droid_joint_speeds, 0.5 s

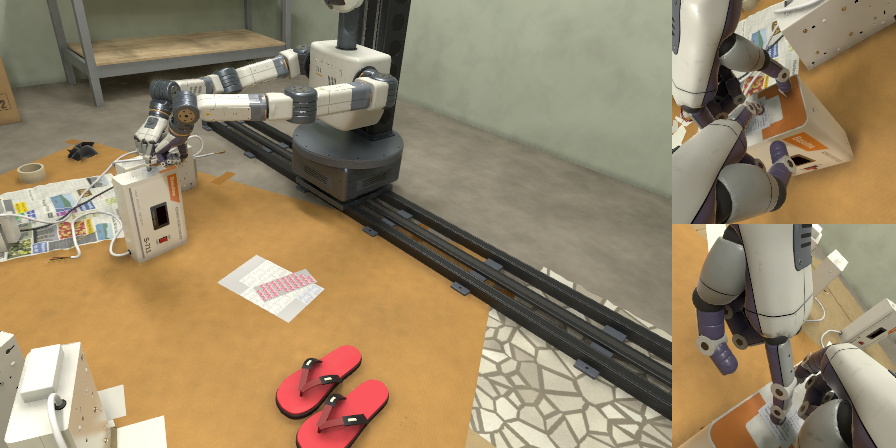R joints 78 8 -60 46 66 -59 -7, 766 -22 315, 5 4 -100, 79 61 7, 48, tips 15 3 124, 15 89 125, 6 44 74, -10 40 66, -21 39 60. L joints 91 6 -92 28 108 -73 -43, 726 74 317, -10 20 -97, -44 87 22, 0, tips 33 -78 95, 26 -143 96, 5 -40 64, -10 -38 59, -22 -38 55. Torso joints 18. Base. Camera 1153 1301 962, -55 -63 -55, -78 62 7

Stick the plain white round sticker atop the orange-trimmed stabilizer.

[0.07, -0.12, 0.03, -0.22, 0.03, 0.01, -0.10, 0.51, 0.000, 0.002, 0.000, 0.000, 0.000, 0.000, 0.000, 0.000, 0.000, 0.000, 0.000, 0.000, 0.000, 0.000, 0.000, 0.02, 0.01, 0.01, 0.00, 0.00, -0.03, -0.01, 1.00, 0.000, 0.000, 0.000, 0.000, 0.000, 0.002, 0.000, 0.000, 0.000, 0.000, 0.000, 0.000, 0.000, 0.000, 0.000, 0.000, 0.000, 0.000, 0.000]
